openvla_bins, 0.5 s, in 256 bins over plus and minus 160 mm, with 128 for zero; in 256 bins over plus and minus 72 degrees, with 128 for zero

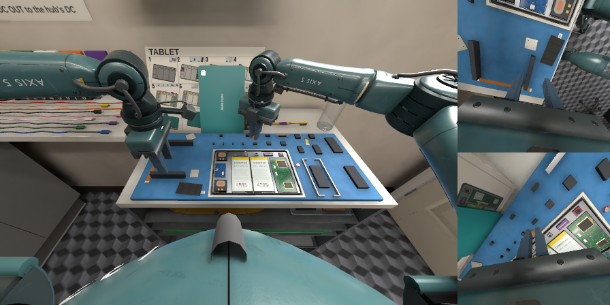R 87 -60 515, 0 69 73, 81 43 -40, 8. L -162 24 391, 0 70 72, 1 72 -70, 39. Base. Head 0 46. Camera 389, 0 -70 -72

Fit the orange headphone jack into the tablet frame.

109 161 118 129 89 88 0 128 128 128 128 128 128 90 128 128 128 128 128
